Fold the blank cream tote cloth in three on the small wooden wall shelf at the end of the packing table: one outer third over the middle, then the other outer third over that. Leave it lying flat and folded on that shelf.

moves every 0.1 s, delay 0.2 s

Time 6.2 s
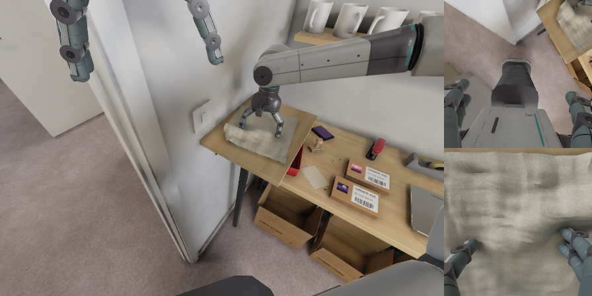C546 R533605376500600500409500541110t500437645i512564646m488563646e602516312 L477519305500600500596500528126t500575645i512426647m488426647e404483250

R521501482500469500500
R518501485500468500500i500498500e522514487
R516501487499468500500t500498500e519515489
R514501488499468499500
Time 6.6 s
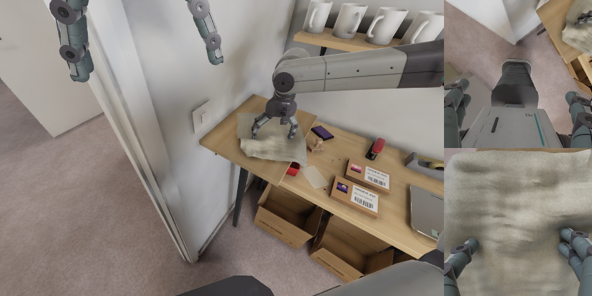C546 R544605368500600501400500498109t500437645i512564646m488563646e613520305 L477519305500600500596500528126t500575645i512426647m488426647e404483250

R512501489500468499500
R511501489500468500500i500498501
R510501490500468500500
R509500492500470499500i500497501m500499501
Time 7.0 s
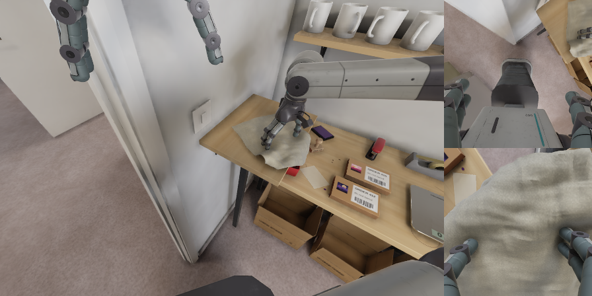C546 R550605364500600500412500452111t500435645i512564646m488563646e621525300 L477519305500600500596500528126t500575645i512426647m488426647e404483250

R506501493500477499500t500500501
R503501495500484500500i500497501
R501501496500492499500
R500501497500497499500t500502500
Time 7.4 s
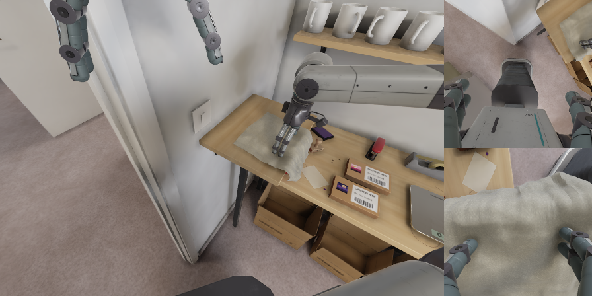C546 R554605361499600500439500421111t500435645i512563646m488563646e624529297 L477519305500600500596500528126t500575645i512426647m488426647e404483250

R500501498
hold
hold
hold
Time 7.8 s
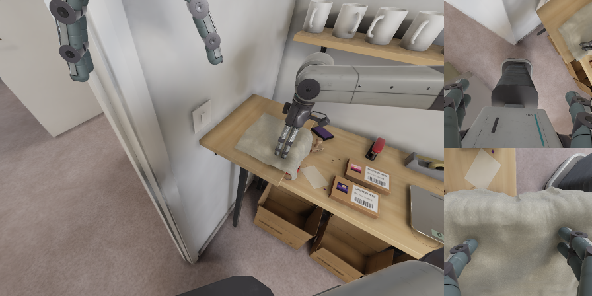C546 R555605361500600500445500416111t500435646i512563647m488563647e625529296 L477519305500600500596500528126t500575645i512426647m488426647e404483250

Rt500502500
hold
hold
hold
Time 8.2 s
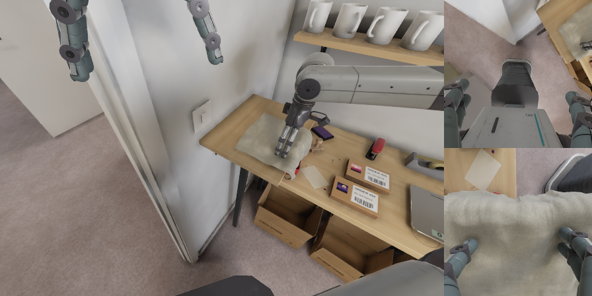C546 R555605361500600500445500416110t500436645i512563647m488563647e625529296 L477519305500600500596500528126t500575645i512426647m488426647e404483250

hold
Rm500499500
hold
Rt500500501
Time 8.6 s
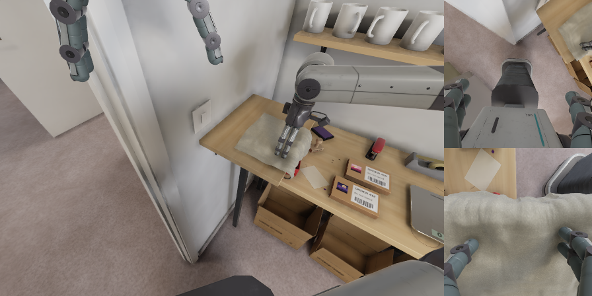C546 R555605361499600500445500416109t500436645i512563647m488563647e625529296 L477519305500600500596500528126t500575645i512426647m488426647e404483250

hold
hold
hold
hold
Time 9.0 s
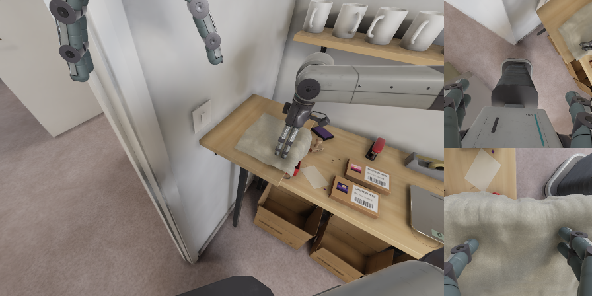C546 R555605361500600500445500416109t500436646i512563647m488563647e625529296 L477519305500600500596500528126t500575645i512426647m488426647e404483250

hold
hold
Rt500500499
hold
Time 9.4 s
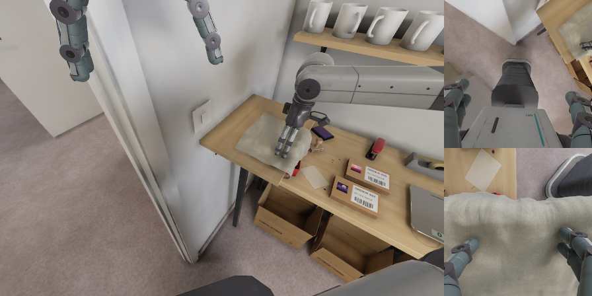C546 R555605361500600500445500416109t500436646i512563647m488563647e625529296 L477519305500600500596500528126t500575645i512426647m488426647e404483250

hold
hold
Rt500499500
hold
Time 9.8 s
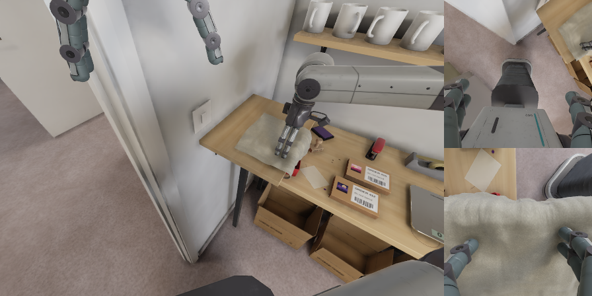C546 R555605361500600500445500416109t500436645i512563647m488563647e625529296 L477519305500600500596500528126t500575645i512426647m488426647e404483250

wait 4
R501495497501500500500
R503490496503500502500t500501501
R510484492507499508500i500500499m500501500
R517483486510498513500i500501499
R521488483511498515500
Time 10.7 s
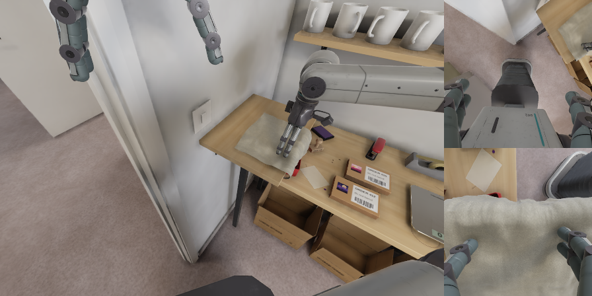C546 R556602360497600503445500416109t500436646i512561647m488563647e627530294 L477519305500600500596500528126t500575645i512426647m488426647e404483250

R522495483511498515500e521578450
R522498484512498515500t500501499i500499500m500499500e511578445
R523503484513498517500t500503500i500497501m500498500e501571438
R523508484514498519500t500500499i500499501m500499500e492562432
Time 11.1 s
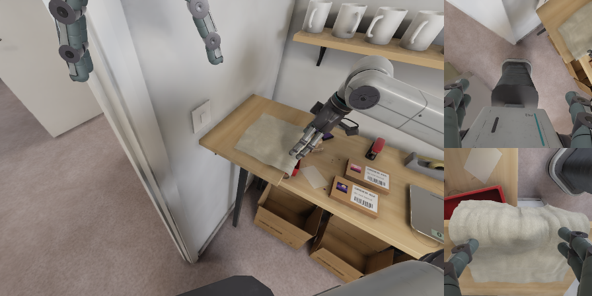C546 R564598354474595519448502415109t500436646i512562646m488563647e639559274 L477519305500600500596500528126t500575645i512426647m488426647e403483250

R523517484515499520500t500501500i500498500m500499500e482558426
R520529485516499522500t500505501i500495501m500496501e470555427
R515541487516500522500t500501500i500501500m500499500
R507546493514500519500t500505501i500497501m500496501
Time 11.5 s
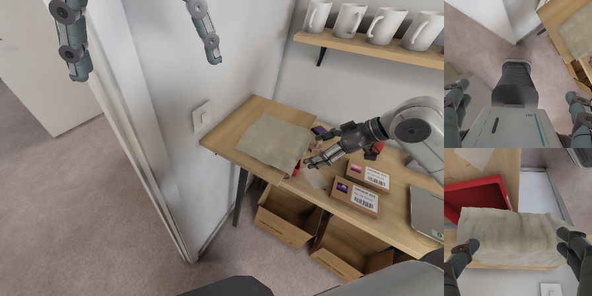C546 R573602349451580535449506414106t500438645i512561647m488562647e636588245 L477519305500600500596500528126t500575645i512426647m488426647e403483250

R500547499511500515500t500498499i500501499m500500499
R493547504509500512500t500501500i500499500m500499500
R485538509507500508500t500507500i500495500m500495500
R476524515t500499500i500501500m500500499
